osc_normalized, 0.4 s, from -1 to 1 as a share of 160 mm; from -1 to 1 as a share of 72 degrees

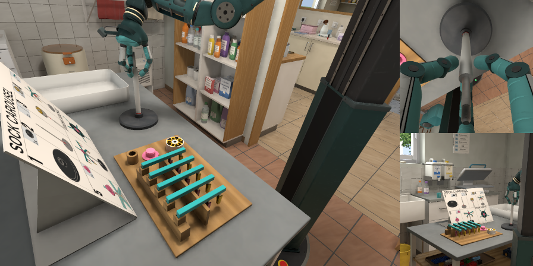R 619 -19 194, -1 0 -100, -43 -90 1, 25, tips 0 -21 152, 18 10 152, -18 10 152. Base. Camera 378 701 449, -1 -83 -56, -99 -5 9

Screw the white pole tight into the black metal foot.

[0.003, 0.008, 0.004, 0.006, 0.000, 0.404, 0.83, 0.000, 0.051, 0.000, -0.044, -0.025, 0.001, 0.033, -0.022, 0.001, 0.000, 0.000, 0.000]
